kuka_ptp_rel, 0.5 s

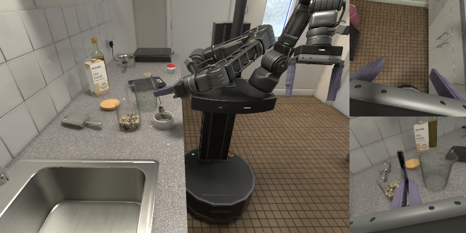R joints -74 83 -93 125 -3 61 97, 324 -387 157, -37 -84 -40, -92 40 0, 8. L joints -74 6 -51 106 -22 55 20, 518 101 244, 41 -7 -91, -17 -99 0, 110. Torso joints 574. Camera 1066 -309 506, -85 -1 -53, -1 100 0

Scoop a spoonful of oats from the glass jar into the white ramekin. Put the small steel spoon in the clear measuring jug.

R: PTP_REL {A1 0.83, A2 19.48, A3 11.15, A4 -8.39, A5 -3.46, A6 11.43, A7 9.87}
R: GRIP(0.1)
L: PTP_REL {A1 -0.03, A2 -0.05, A3 0.00, A4 0.04, A5 -0.06, A6 0.00, A7 0.06}
